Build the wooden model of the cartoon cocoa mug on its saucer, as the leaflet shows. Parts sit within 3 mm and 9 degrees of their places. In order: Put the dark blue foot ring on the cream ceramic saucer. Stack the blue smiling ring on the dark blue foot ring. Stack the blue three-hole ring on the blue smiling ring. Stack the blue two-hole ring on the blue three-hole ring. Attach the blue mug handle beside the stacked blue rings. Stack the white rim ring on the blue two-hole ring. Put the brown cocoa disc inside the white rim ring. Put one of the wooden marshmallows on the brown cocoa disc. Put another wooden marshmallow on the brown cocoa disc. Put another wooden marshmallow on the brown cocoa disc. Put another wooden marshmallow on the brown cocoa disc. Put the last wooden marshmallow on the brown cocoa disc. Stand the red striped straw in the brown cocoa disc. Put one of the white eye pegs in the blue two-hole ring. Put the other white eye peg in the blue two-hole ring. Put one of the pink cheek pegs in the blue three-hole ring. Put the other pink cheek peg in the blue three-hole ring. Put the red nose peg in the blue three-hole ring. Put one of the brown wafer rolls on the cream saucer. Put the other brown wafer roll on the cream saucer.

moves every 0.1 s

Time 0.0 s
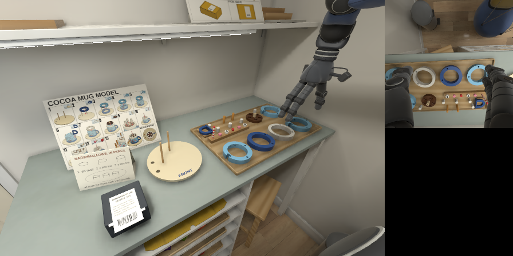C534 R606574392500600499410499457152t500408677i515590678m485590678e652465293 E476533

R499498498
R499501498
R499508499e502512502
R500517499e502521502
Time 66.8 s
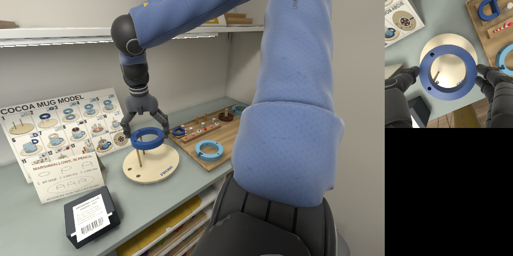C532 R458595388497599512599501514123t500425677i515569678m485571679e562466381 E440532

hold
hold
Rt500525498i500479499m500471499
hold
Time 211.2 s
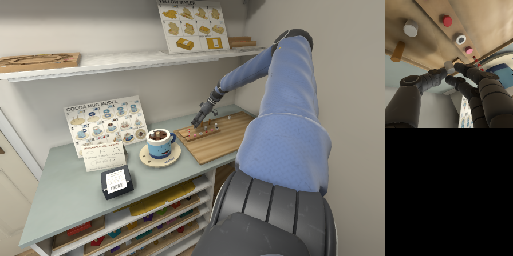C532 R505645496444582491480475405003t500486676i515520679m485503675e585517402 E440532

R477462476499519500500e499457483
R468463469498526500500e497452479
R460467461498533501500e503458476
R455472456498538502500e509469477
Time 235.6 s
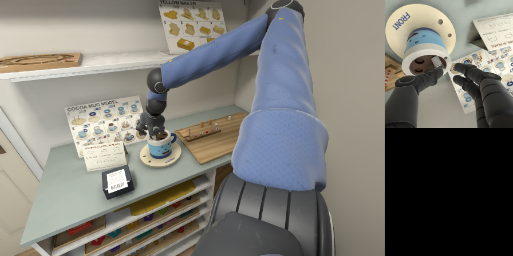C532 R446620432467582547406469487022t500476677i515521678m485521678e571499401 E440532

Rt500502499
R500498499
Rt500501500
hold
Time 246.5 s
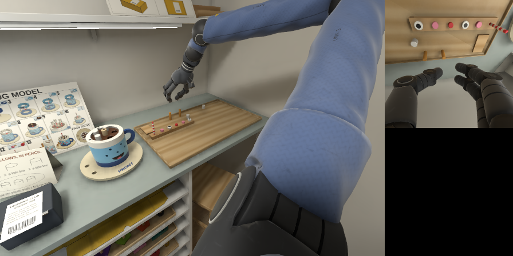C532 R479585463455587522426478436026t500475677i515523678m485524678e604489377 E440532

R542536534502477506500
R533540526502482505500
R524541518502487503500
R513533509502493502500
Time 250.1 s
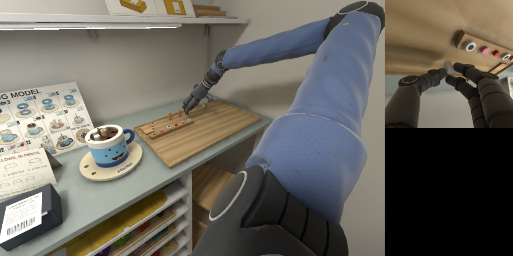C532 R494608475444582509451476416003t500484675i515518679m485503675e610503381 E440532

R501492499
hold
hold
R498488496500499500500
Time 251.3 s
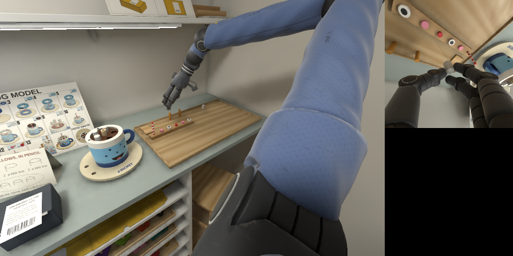C532 R469588444449585490477475406003t500484675i515518679m485503675e600489379 E440532

R460486450497486499500e478494510
R460487450497486500500e477495511
R459488451497486500500
R459490450496485501500
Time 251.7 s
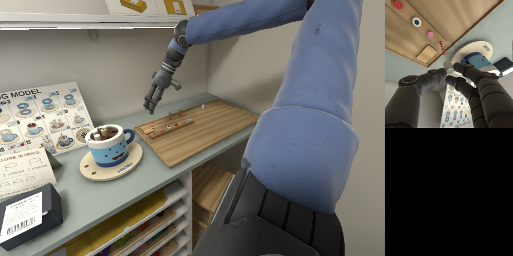C532 R452583422454586477496472404003t500484675i515518679m485503675e590484382 E440532

R459492450496485501500
R458494450496486501500
R459494451496487502500i500486494e469497514
R461496453496487503500e469498513
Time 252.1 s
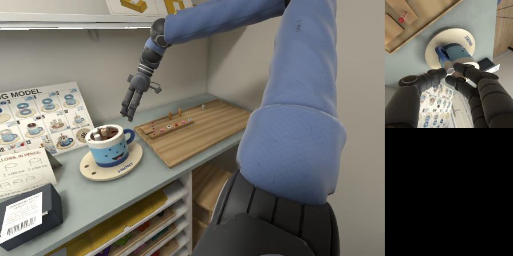C532 R434581400460584463516467407003t500484675i515518679m485503675e577481387 E440532

R466497458497488503500e471501513
R474498468497491502500
R483498479498494502500
R492498489
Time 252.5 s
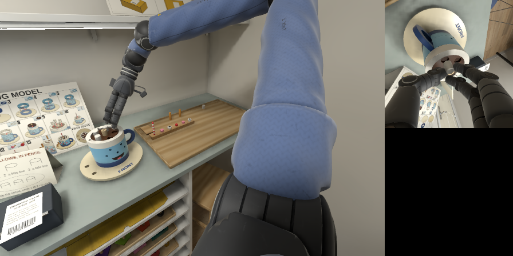C532 R425581388464582456528464411003t500484676i515518678m485503675e566479391 E440532

hold
hold
hold
hold
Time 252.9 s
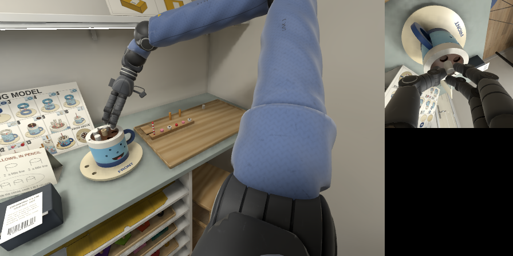C532 R425581388463582456528464411003t500484676i515518678m485503675e566480391 E440532

R500501499
R500503499
R500503499500500501500
R500503499
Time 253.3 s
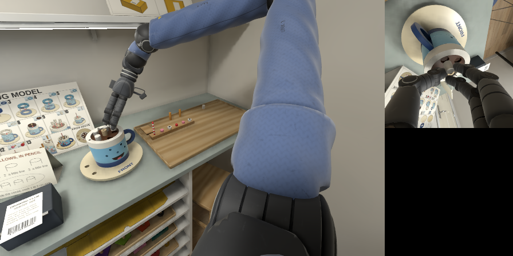C532 R424583388462581455528464411003t500484676i515518678m485503675e566481392 E440532

R500503499
R499503499
R499503498
R500503498501500501500
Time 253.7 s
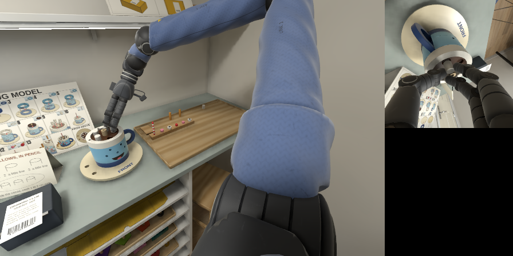C532 R424585388462581455529464411003t500484676i515518678m485503675e565482393 E440532

R501503499
R501503499
R500502499
hold
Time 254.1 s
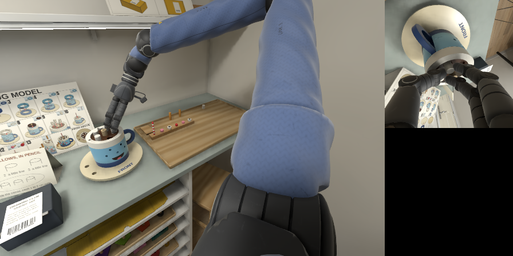C532 R424586388461581456529465411003t500484676i515518678m485503675e566483393 E440532

hold
Rt500507498
hold
R500499498
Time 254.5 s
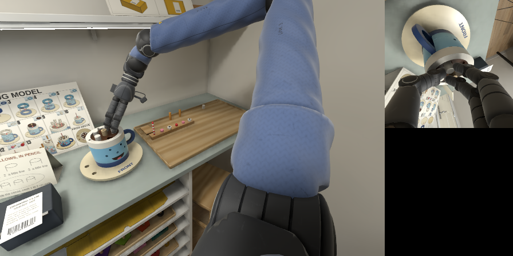C532 R424586389461581456529465411004t500484676i515517678m485503675e566483393 E440532

R500500498
R501500497
R502500496
R502500496
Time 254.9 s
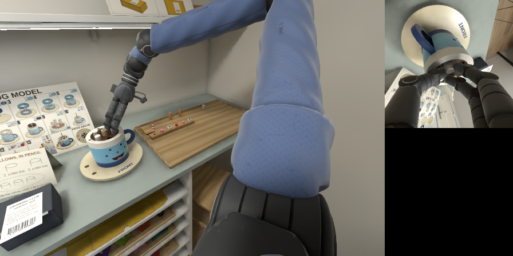C532 R424586388461581456529465411004t500484676i515517678m485503675e566483393 E440532

R502500496
R502500495
R503500495
hold
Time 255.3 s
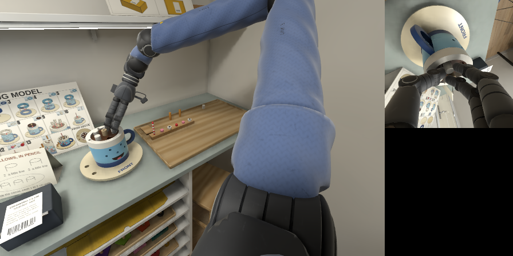C532 R425586388461581457529466411004t500483676i515517678m485503675e567483393 E440532

hold
R500500498
R499500499
R499500499
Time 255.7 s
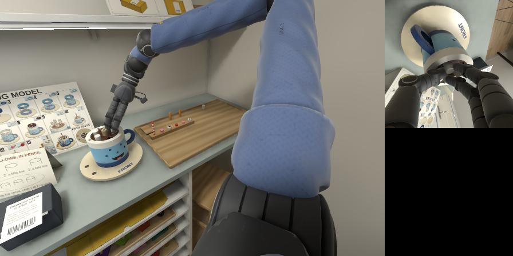C532 R425586388461581456529466411004t500484676i515517678m485503675e566483393 E440532

hold
hold
R500499499500500500500
hold
hold
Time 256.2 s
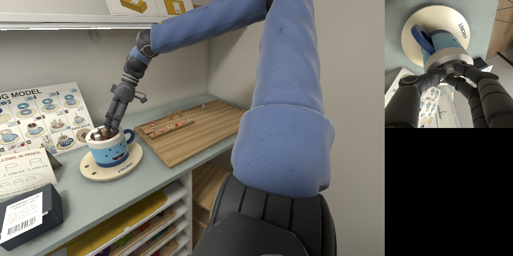C532 R424586388461581456529465411003t500484676i515518678m485503675e566483393 E440532

hold
Rt500505498i500492497
Rt500501500i500498500
Rt500499500i500501500m500501500
Rt500497500i500502500m500503500
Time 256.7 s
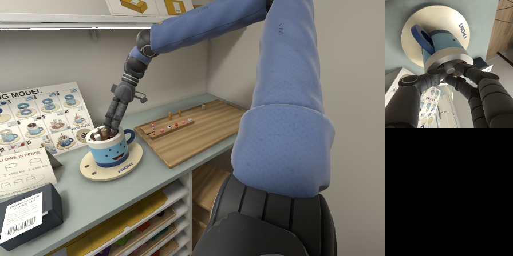C532 R424586388461581456529465411005t500484676i515520679m485503674e566483393 E440532

Rt500495500i500503499m500505500
Rt500494500i500503499m500509501
Rt500493501i500503499m500512502
Rt500492502i500501500m500512503
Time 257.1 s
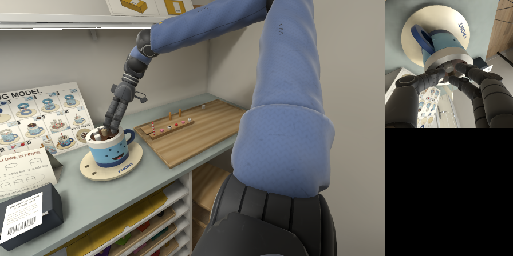C532 R424586388461581456529465411014t500480675i515523678m485511675e566483393 E440532

R500497498t500492502i500498500m500513504
R500492498m500512504
R500487498t500494502m500506502
R500485498t500501500m500501500
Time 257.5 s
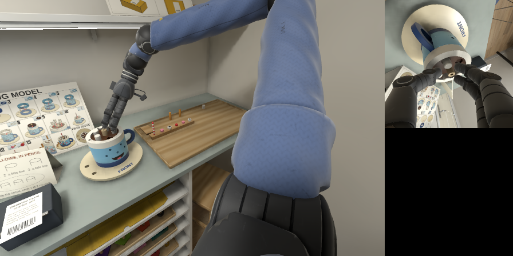C532 R424583388461581456529465411026t500473677i515521678m485523679e567482392 E440532

R501487498t500504499m500498499
R501492498t500504499
Rt500503500m500499500
hold
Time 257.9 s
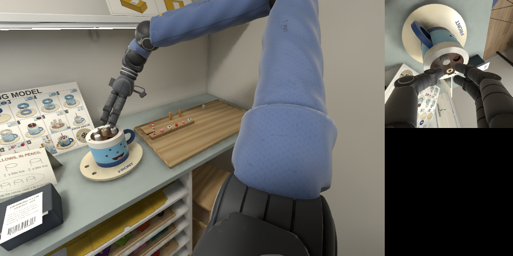C532 R424580388461581456529465411021t500477676i515521678m485521678e567481391 E440532

hold
R510499501502498500500t500498500i500503500m500502500
R521498505506495500500
R535497509511492500500
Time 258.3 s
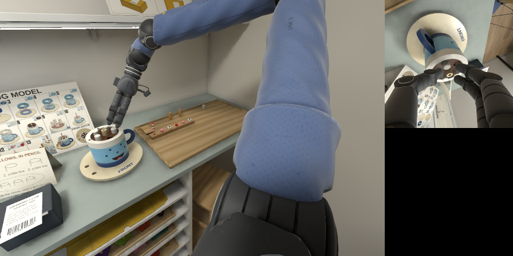C532 R431581390463583459533471410024t500476677i515523678m485523678e570479389 E440532

R547498514515489500500t500499500i500501500
R554498519517487499500e518468464
R557499524519485498500
R554500527519485497500e514477469
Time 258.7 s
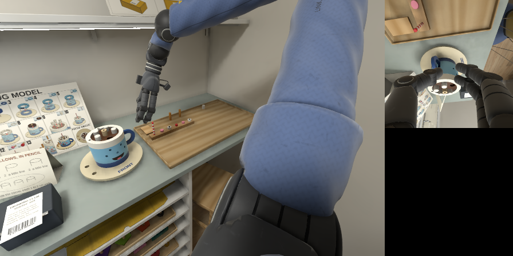C532 R453581401469592475551494414025t500475677i515524678m485523678e579467374 E440532

R554502531519484495500e518494482
R552503535519484494500e515497487
R550504537518483493500e513500492
R547504539517483492500e509501496
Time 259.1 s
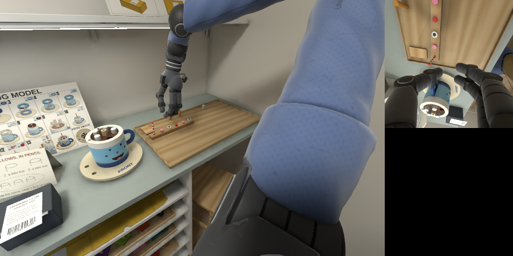C532 R475583417478597493571511430025t500475677i515524678m485523678e588466368 E440532

R544504541517484492500e506503499
R541505544517484491500e498496497
R539506547516483490500e497500502
R536507549515484489500e496505508
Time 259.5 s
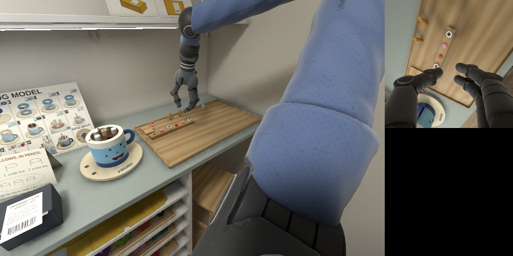C532 R493586438488599512587516453025t500475677i515524678m485523678e591467367 E440532

R534508551515485489500e492502508
R531509553514485488500
R528508553514485488500
R525509554513486488500
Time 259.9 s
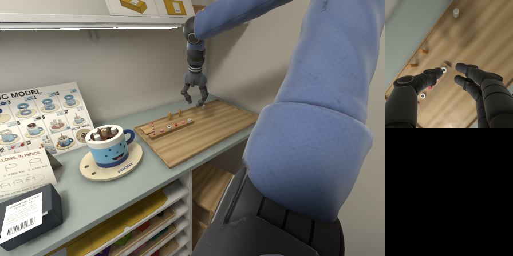C532 R504590459498596527596510474025t500475677i515524678m485523678e585466369 E440532

R524511555512486488500
R521513556511487488500
R519514557511487488500
R517515557511488487500
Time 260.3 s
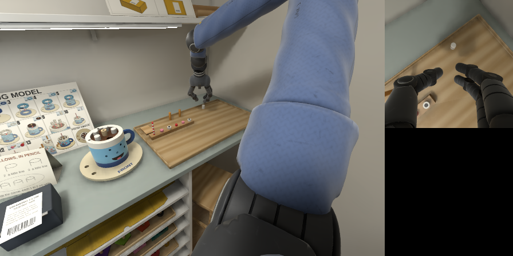C532 R514596487508590543600493497025t500475677i515524678m485523678e575467376 E440532

R515518556510489487500
R512521550509490489500
R509523542508492491500
R506521528506495494500
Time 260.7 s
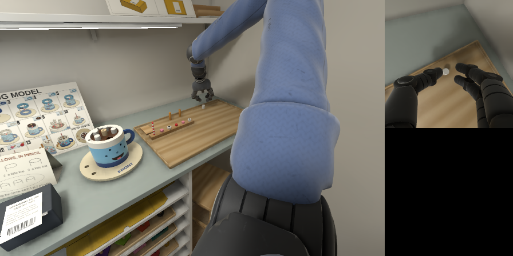C532 R519606508515584553597478509025t500475677i515524678m485523678e564474386 E440532

R503518514504497497500
R501509504
hold
hold
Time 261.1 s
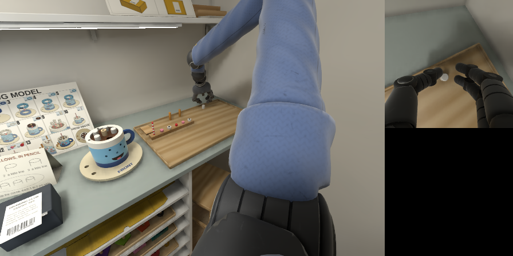C532 R519610511515582555597476510025t500475677i515524678m485523678e562477390 E440532

R500499499500500500500
hold
R500500499
R498506498
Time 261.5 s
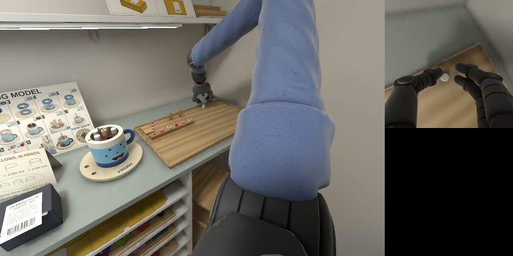C532 R519611511515582555597476510025t500475677i515524678m485523678e562477390 E440532

R497512497501500499500
R498513497
R499510498
hold
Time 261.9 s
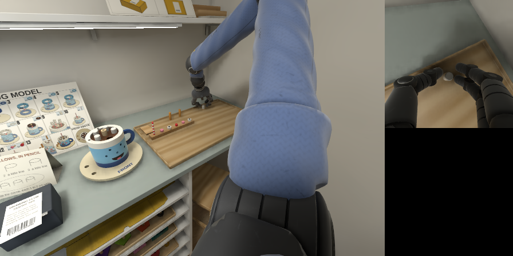C532 R518617510516582556596475510025t500475677i515524678m485523678e561480392 E440532

R500499499
hold
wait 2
R501497498
R501496497
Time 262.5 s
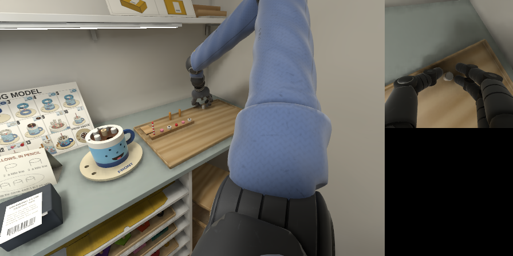C532 R518616510516582556596475510025t500475677i515524678m485523678e561480392 E440532

hold
hold
hold
Rt500504500i500496500m500496500
R500498499t500505500i500495500m500495500
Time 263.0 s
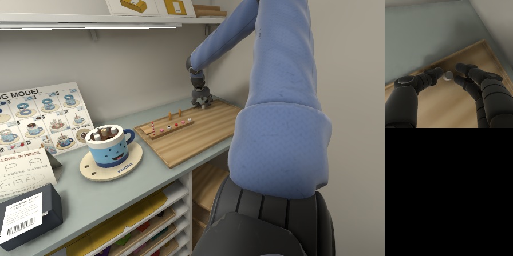C532 R518616510516582556596475510022t500477677i515522678m485522678e561480392 E440532

Rt500505500m500495500
Rt500505500i500495500m500495500
Rt500505500i500495500m500495500
Rt500501500i500495500m500499500
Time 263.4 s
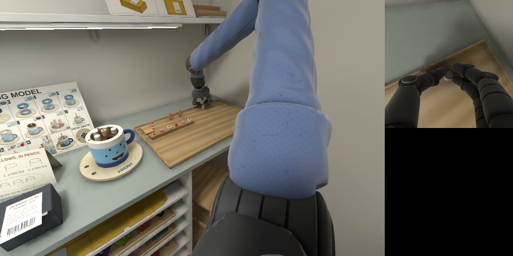C532 R518616510516582556596475510012t500482677i515516678m485518679e561480392 E440532

Ri500495500
Rt500499499i500495500
Ri500495500
Ri500495500
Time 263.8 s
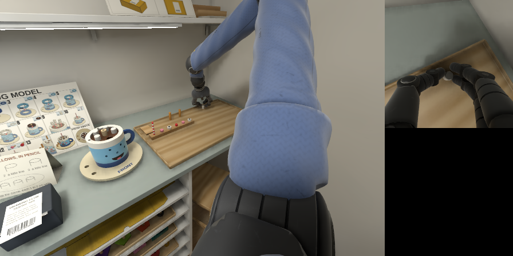C532 R518616510516582556596475510012t500481677i515511678m485518679e561480392 E440532

Rt500501500i500500499m500498499
Rt500506498i500498498m500495498
Rt500510496i500495497m500492497
Rt500512495i500493497m500490496
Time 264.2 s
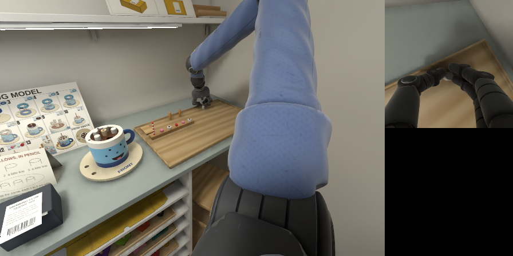C532 R518616510516582556596475510006t500483675i515507676m485518678e561480392 E440532

R500497498t500510496
R500490498t500508497m500489496
R501482499i500499500
R501479499m500488496
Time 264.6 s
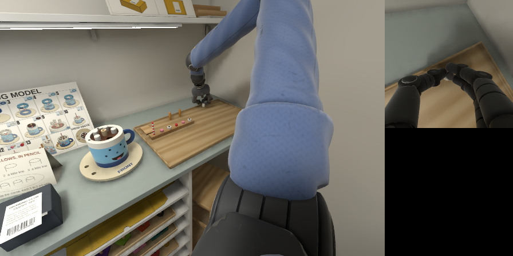C532 R518612510516581556596475510003t500484675i515503674m485518678e561478391 E440532

R500481498
R500488498
hold
hold
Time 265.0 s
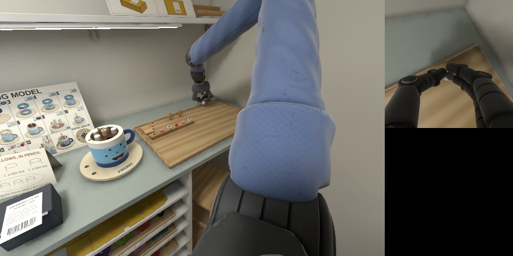C532 R518608510516582556596475510004t500484675i515503675m485518678e561476389 E440532

R500490492499503501500
R500481482497507503500
R498476465495513507500
R498478449493520509500
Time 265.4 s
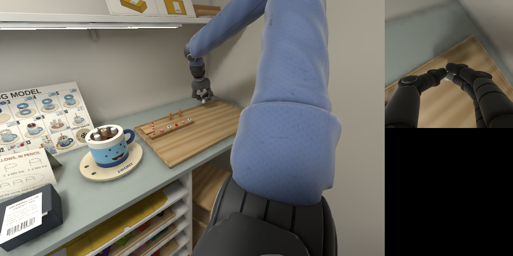C532 R518601499517585549598482497003t500484675i515503675m485518678e564472385 E440532

R498481439492525509500
R497484435491527509500
R497487435490528508500e507492489
R497489435490529507500e505493491
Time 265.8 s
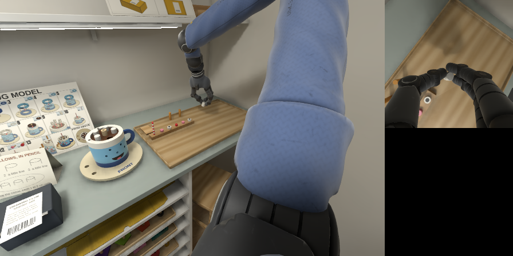C532 R517595472521593531591492460003t500484675i515503675m485518678e570466378 E440532

R497490433491530505500
R497490432491530504500
R497492433491530503500
R497493432490531501500
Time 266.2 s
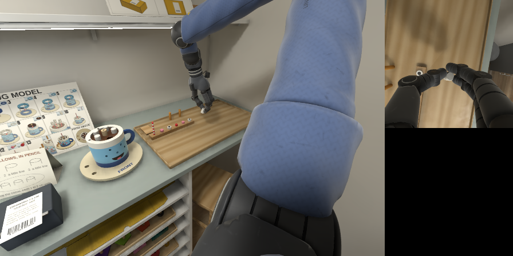C532 R517592443525596510566491426003t500484675i515503675m485518678e575463372 E440532

R498494433490531499500e502500498
R497494433491531498500e493488490
R497495433491531497500e492487490
R497494432491530495500e501496496
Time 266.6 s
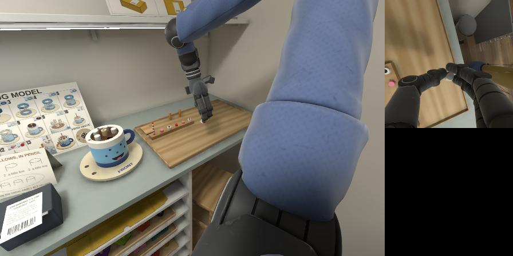C532 R516590414528595487526480406003t500484675i515503675m485518678e575459368 E440532

R498496433491530494500e508506502
R498497433492530493500e503499497
R497498433492530491500e498494495
R497498433491529490500e504502501
